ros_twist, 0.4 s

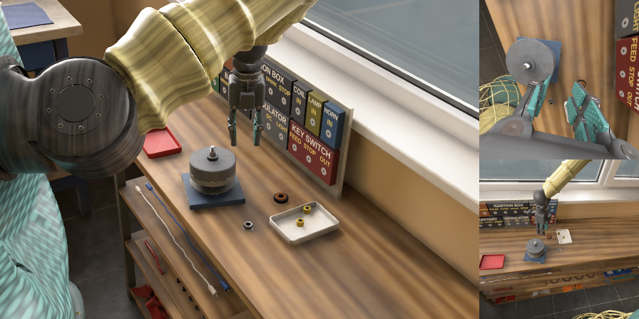R 639 -434 180, 0 0 -100, 4 -100 0, 41. Base. Camera -564 -397 898, 84 -2 -55, -1 -100 2

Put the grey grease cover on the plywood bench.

twist: {linear: {x: 0.031, y: 0.168, z: -0.016}, angular: {x: 0.00, y: 0.00, z: 0.00}}
gripper: {position: 0.041}
cmd_vel: {linear: {x: 0.000, y: 0.000}, angular: {z: 0.000}}
